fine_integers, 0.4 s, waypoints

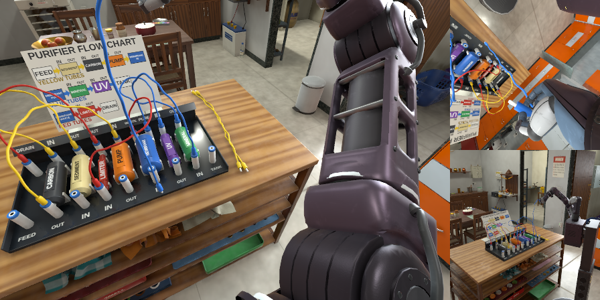R 503 -226 547, 92 19 -34, -36 76 -54, 3, tips 14 27 90, 15 48 92, 6 38 53, -9 36 47, -18 35 43. Base. Head -41 46. Camera 111 -57 608, 53 -45 -72, -65 -76 0
50330,-22622,54688,-7687,17674,-2757,300,1415,2712,9028,1540,4754,9158,570,3791,5251,-891,3618,4706,-1836,3485,4260,0,0,0,-7125,7977

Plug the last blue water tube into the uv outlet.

50389,-22398,54704,-7697,17674,-2762,0,1798,4740,7982,1935,2795,7758,570,3793,5243,-909,3641,4699,-1806,3485,4254,17,18,-2,-7112,7977
